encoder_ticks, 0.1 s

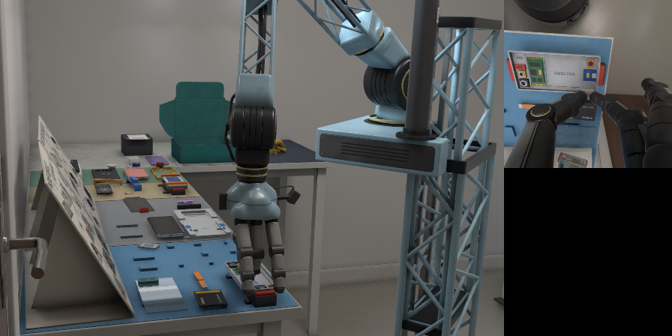R joints -60 47 30 113 -44 32 -19, 132 598 876, 0 0 -100, -76 65 0, 3, tips 0 -14 176, 30 95 176, 0 12 179, -30 94 176. Torso joints 573. Base. Camera -505 1652 1336, 51 -84 -21, -85 -52 3
1371,2580,2387,3332,1552,2411,1827,3,0,-14,176,30,95,176,0,12,179,-30,94,176,573,0,0,2048

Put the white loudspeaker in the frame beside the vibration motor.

1360,2589,2376,3331,1544,2394,1840,0,0,-3,171,30,94,177,0,-4,171,-30,94,176,573,0,0,2048
